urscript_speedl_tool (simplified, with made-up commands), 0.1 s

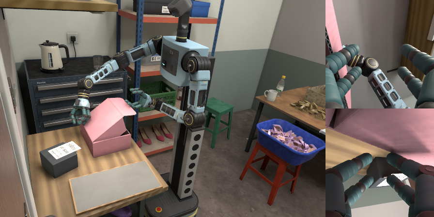R -403 705 1130, -3 82 -58, 94 -18 -30, 18, tips 18 -17 131, 19 17 130, -19 18 131, -19 -18 131. L -132 567 1227, -79 -40 -47, 34 -92 21, 54, tips 19 35 131, 19 -35 131, -19 -36 131, -19 35 131. Base. Camera 823, 4 45 89, 100 -9 0

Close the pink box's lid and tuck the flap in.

right: speedl(in_tool([0.000, 0.000, 0.000, 0.00, 0.00, 0.00]), a=5)
right: rq_move(210)
right: set_thumb([0.000, 0.000, 0.000])
right: set_index([0.000, 0.000, 0.000])
right: set_middle([0.000, 0.000, 0.000])
right: set_ring([0.000, 0.000, 0.000])
left: speedl(in_tool([-0.002, -0.110, -0.010, -0.24, 0.00, 0.01]), a=5)
left: rq_move(129)
left: set_thumb([0.000, 0.000, 0.000])
left: set_index([0.000, 0.000, 0.000])
left: set_middle([0.000, 0.000, 0.000])
left: set_ring([0.000, 0.000, 0.000])
set_base([0.000, 0.000, 0.00])
